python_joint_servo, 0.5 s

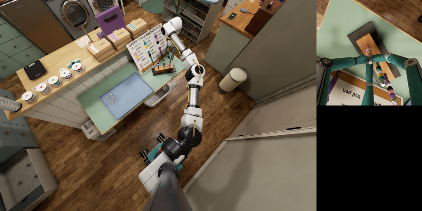R joints 106 56 -84 50 84 -103 -97, 635 -645 162, 0 0 -100, -2 100 0, 7, tips 0 -8 199, 10 6 199, -8 5 199. Torso joints 254. Base. Camera 130 -49 952, 27 -23 -93, -66 -75 0
arm.servo_j([1.843, 0.973, -1.459, 0.868, 1.475, -1.800, -1.698])
arm.gripper.move(0.007)
arm.move_thumb(0.000, -0.008, 0.199)
arm.move_index(0.010, 0.006, 0.199)
arm.move_middle(-0.008, 0.005, 0.199)
torso.move(0.254)
base.move(0.000, 0.000, 0.000)

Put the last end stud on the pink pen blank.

arm.servo_j([1.845, 0.967, -1.459, 0.850, 1.471, -1.801, -1.712])
arm.gripper.move(0.000)
arm.move_thumb(0.001, 0.003, 0.195)
arm.move_index(-0.007, -0.003, 0.192)
arm.move_middle(0.007, -0.002, 0.193)
